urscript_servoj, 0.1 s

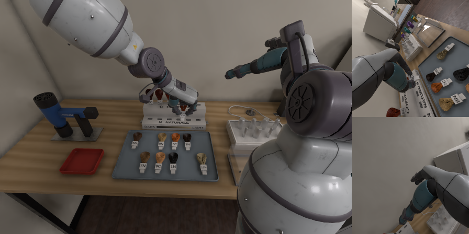R joints 61 -12 -17 139 -7 -89 60, 673 25 401, 62 68 -39, 79 -52 33, 119, tips 21 -14 152, 30 130 154, 6 130 155. L joints -5 146 12 120 -30 1 119, 696 220 158, 32 15 -94, -40 91 1, 7, tips 22 -40 153, 24 -78 155, 9 -56 78. Torso joints 399. Camera 226 36 541, 70 32 -63, 42 -91 0
servoj([1.0729, -0.2075, -0.2918, 2.4204, -0.1234, -1.5458, 1.0443]) # right
rq_move(0) # right
set_thumb([0.021, -0.014, 0.152]) # right
set_index([0.030, 0.130, 0.154]) # right
set_middle([0.006, 0.130, 0.155]) # right
servoj([-0.0834, 2.5444, 0.2103, 2.0919, -0.5197, 0.0245, 2.0692]) # left
rq_move(240) # left
set_thumb([0.022, -0.040, 0.153]) # left
set_index([0.024, -0.078, 0.155]) # left
set_middle([0.009, -0.056, 0.078]) # left
set_torso([0.399])

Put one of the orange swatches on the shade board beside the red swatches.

servoj([1.0753, -0.2086, -0.2933, 2.4192, -0.1250, -1.5470, 1.0443]) # right
servoj([-0.0860, 2.5647, 0.1805, 2.1061, -0.3219, -0.1133, 1.8018]) # left
rq_move(255) # left
set_thumb([0.023, -0.052, 0.149]) # left
set_index([0.025, -0.067, 0.152]) # left
set_middle([0.009, -0.055, 0.078]) # left
